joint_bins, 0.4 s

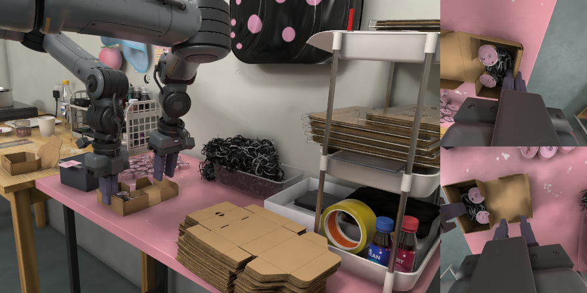R joints 84 18 -104 79 -62 3 62, 532 -39 74, 1 22 -98, 100 -1 1, 29. L joints 85 9 -114 96 -66 -8 87, 395 13 28, 0 0 -100, -100 1 0, 7. Torso joints 464. Base. Camera -92 -762 415, 74 62 -27, 65 -76 3

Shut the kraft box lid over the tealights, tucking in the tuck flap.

126 170 126 185 127 109 130 254 128 129 128 128 128 128 127 10 128 128 128 128
